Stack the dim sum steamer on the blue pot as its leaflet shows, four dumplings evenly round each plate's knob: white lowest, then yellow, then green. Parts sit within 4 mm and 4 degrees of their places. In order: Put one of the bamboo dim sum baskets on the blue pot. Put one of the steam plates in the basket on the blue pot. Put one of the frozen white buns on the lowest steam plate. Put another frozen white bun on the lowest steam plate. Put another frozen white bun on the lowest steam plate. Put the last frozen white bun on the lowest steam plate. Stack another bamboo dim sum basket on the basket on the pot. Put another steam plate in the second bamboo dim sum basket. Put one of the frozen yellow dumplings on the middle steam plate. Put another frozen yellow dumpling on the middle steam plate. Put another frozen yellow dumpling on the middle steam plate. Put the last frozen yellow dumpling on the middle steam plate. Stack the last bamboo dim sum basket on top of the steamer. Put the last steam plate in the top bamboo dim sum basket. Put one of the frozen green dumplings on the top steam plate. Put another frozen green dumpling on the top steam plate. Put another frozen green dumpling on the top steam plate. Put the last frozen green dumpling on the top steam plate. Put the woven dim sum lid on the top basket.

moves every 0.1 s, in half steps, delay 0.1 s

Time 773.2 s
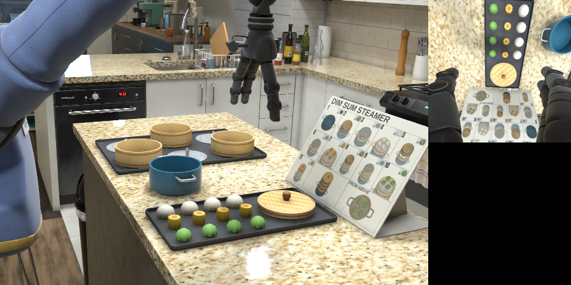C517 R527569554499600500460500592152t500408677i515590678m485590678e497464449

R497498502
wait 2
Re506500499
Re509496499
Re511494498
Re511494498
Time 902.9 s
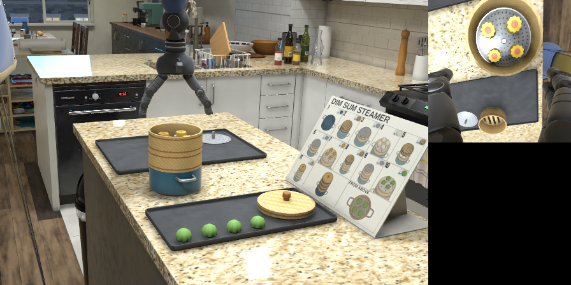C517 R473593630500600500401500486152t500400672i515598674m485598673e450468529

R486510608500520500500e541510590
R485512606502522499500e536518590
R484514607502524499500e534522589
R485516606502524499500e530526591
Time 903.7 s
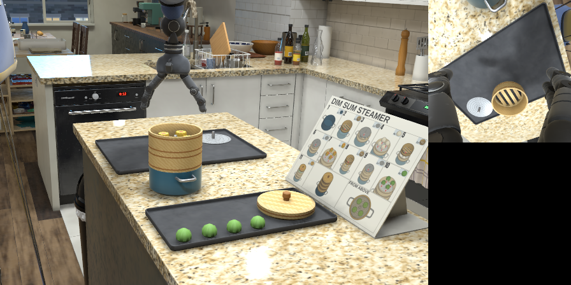C517 R467600675500600500402500519152t500400672i515598674m485598673e465474572

R485522606501522497500e506494610
R487526605501520497500e505520604
R486530603502520499500e503538593
R489534599502520499500e500544588
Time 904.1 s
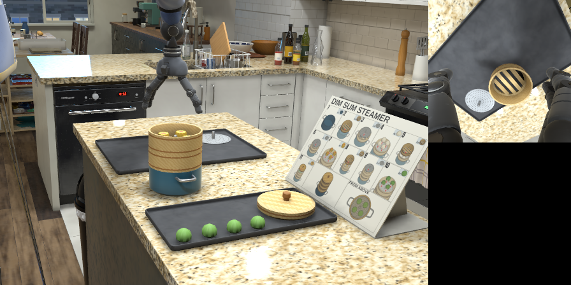C517 R464606697500600499406500535152t500400672i515598674m485598673e466475596

R488540598502520499500e497548590
R489546585502518499500e495552579
R489550564501514497500e493548564
R493550539501508497500
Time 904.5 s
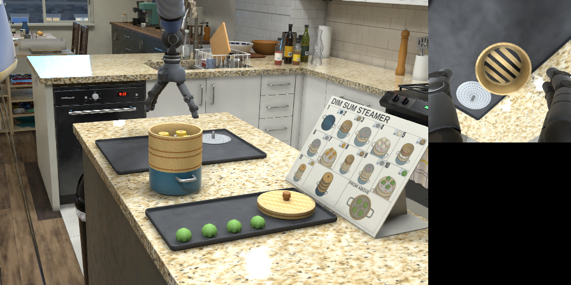C517 R462615716499600499412500548152t500400672i515598673m485598673e465484615

R496540516
R499522503
R497510499502500499500
hold
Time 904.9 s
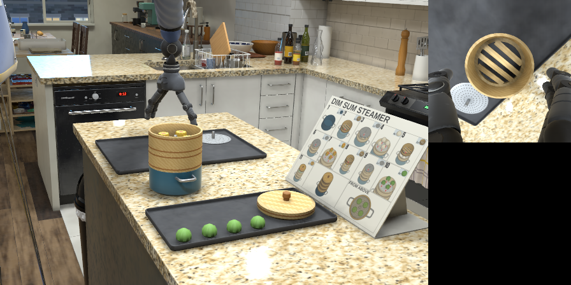C517 R462623719500600499414500550152t500400672i515598673m485598673e464491621

hold
R498514501
R498530501
R497538499
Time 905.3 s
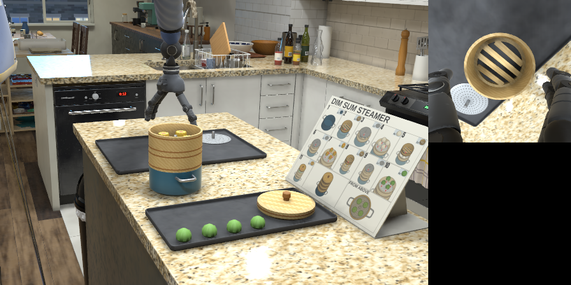C517 R462625719500600500414500550152t500400672i515598673m485598673e464492621

R497536499
R496530500
R497520502
R499508503
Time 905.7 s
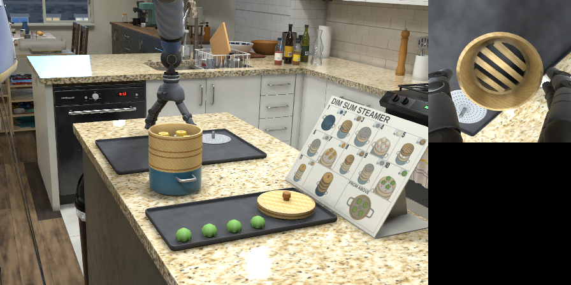C517 R462632719500600500414500550152t500400672i515598673m485598673e464498622

hold
hold
Rt500505503i500497502m500496502
Rt500513505i500489505m500489505
Ri500489504m500489504
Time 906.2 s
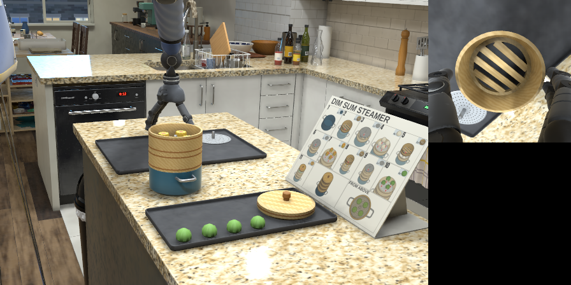C517 R462633719500600500414500550152t500400672i515598674m485598673e464499622

R497498502t500508502i500490503m500491503
Rt500502501i500494501m500494501
Rt500491497i500498501m500498501
Rt500497500i500496502m500496502
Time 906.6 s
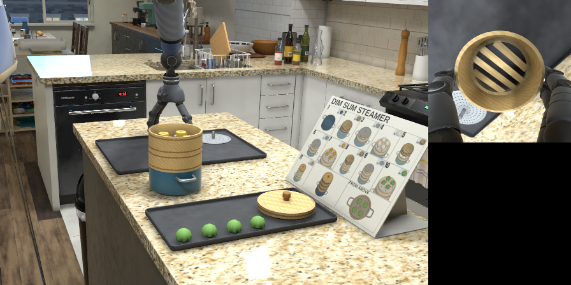C517 R462633719500600500414500550152t500410676i515586678m485586678e464499622

Rt500505502i500493502m500494502
Ri500491503m500491503
Rt500512505i500487502m500487502
Ri500487502m500487502
hold
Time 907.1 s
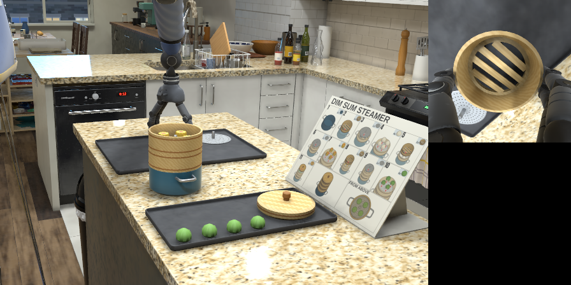C517 R462633719500600500414500550152t500408676i515582679m485582679e464499622

Ri500490501m500490501
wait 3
R496500500
hold
hold
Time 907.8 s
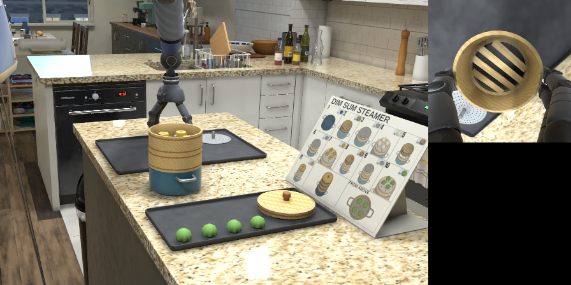C517 R462633719501600500414501550152t500407676i515581678m485581678e464499622

hold
R498478501
R498454497501502502500e505468488
R500428477
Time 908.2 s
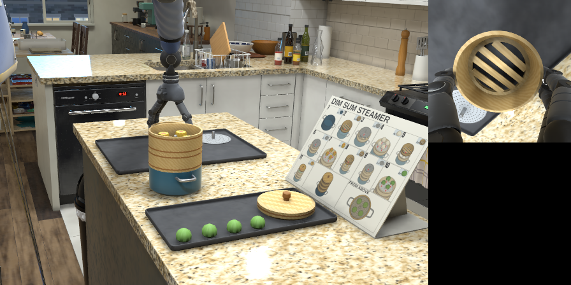C517 R462631719501600500414501550152t500407676i515582678m485582678e464498622

R502416452
R504418431
R506424420
R507430413e503450410
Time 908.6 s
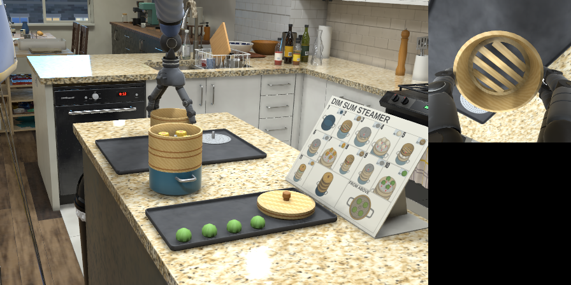C517 R463615708501600500414500551152t500407676i515582678m485582678e466486610

R508434410e499452408
R507438408e496456405
R507442405t500511504i500489503m500489503e491460406
R506446404e487464403
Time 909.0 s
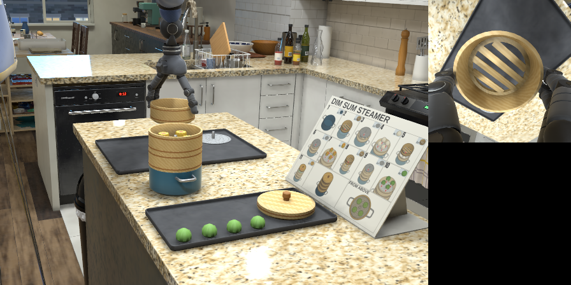C517 R465601688501600501414500551152t500407676i515582678m485582678e466476590

R506448404e484468401
R507450401e479470401
R510452402e472448408
R509456400e465434412
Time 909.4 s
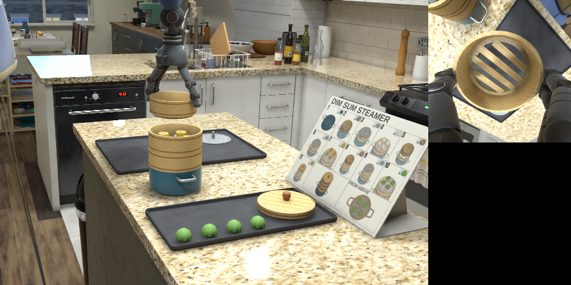C517 R467591667501600501414500551152t500407676i515582678m485582678e463468568

R507456401e463448408
R505460397e461472402
R506464395e458484397
R510468394e455490399
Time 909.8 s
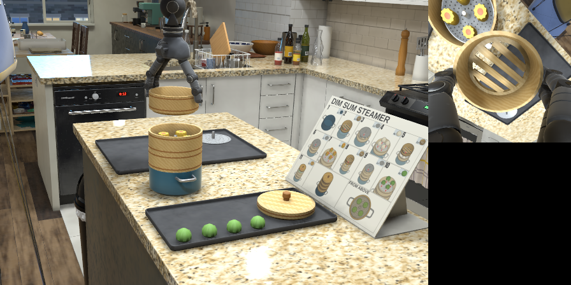C517 R470583645501600500414500551152t500407676i515582678m485581678e455457548

R510474394e453494404
R508484395e453502407
R506494399e453510412
R504514419e465520432
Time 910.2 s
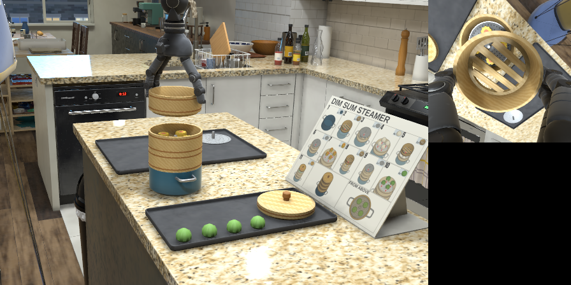C517 R473579622500600501414500551152t500407676i515582678m485581678e445455527

R502534441e480528454
R503538470e495526480
R500532493
R497516502
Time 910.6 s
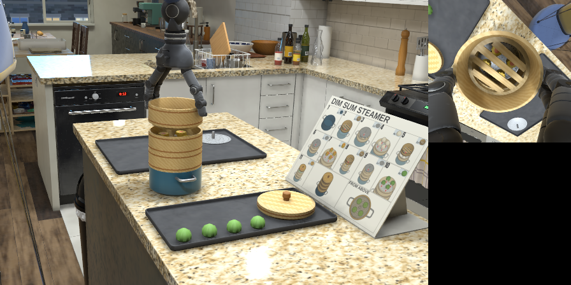C517 R474586611500600500414500551152t500407676i515582678m485581678e440459516

hold
R496496500
hold
R497498502
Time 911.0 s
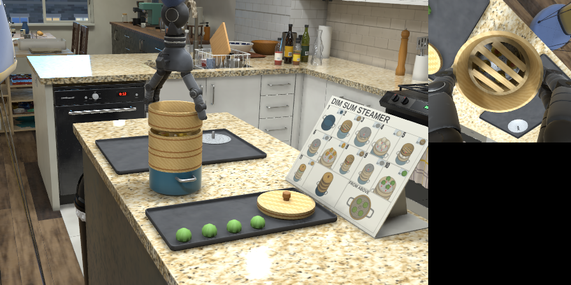C517 R474587611500600500414500551152t500407676i515582678m485581678e440461516

R498502504499500498500t500510504i500488503
R498506504498500497500
R498508504498500497500
R497508502
